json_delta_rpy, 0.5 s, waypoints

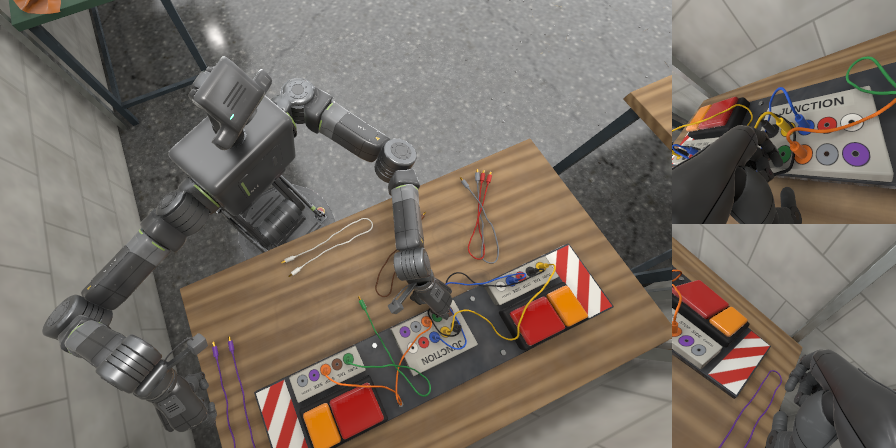R 422 -469 1042, 0 0 -100, 92 -38 0, 15, tips 17 26 107, 17 68 108, 6 43 74, -10 40 66, -22 39 59. L 695 19 881, 1 -8 -100, -99 -11 0, 15, tips 17 -26 106, 17 -68 108, 6 -44 74, -10 -40 66, -22 -39 60. Base. Camera 557 -159 1781, -23 21 -95, 76 65 -4

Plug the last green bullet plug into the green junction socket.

{"right": {"position": {"x": -0.2, "y": -0.1, "z": 0.0}, "rotation": {"roll": -0.1, "pitch": -0.1, "yaw": 0.0}, "thumb": {"thumb_x": 0.1, "thumb_y": -0.7, "thumb_z": 0.1}, "index": {"index_x": -0.1, "index_y": 0.0, "index_z": 0.0}, "middle": {"middle_x": 0.0, "middle_y": 0.0, "middle_z": -0.1}, "ring": {"ring_x": -0.1, "ring_y": 0.0, "ring_z": -0.3}, "little": {"little_x": 0.4, "little_y": -0.1, "little_z": -0.8}}, "left": {"position": {"x": 4.2, "y": 2.9, "z": 117.3}, "thumb": {"thumb_x": 0.0, "thumb_y": 0.1, "thumb_z": 0.0}, "index": {"index_x": -0.3, "index_y": -0.5, "index_z": 0.0}, "middle": {"middle_x": 0.5, "middle_y": -0.4, "middle_z": -0.5}, "ring": {"ring_x": -0.1, "ring_y": 0.1, "ring_z": 0.0}, "little": {"little_x": 0.8, "little_y": 0.2, "little_z": -0.4}}}
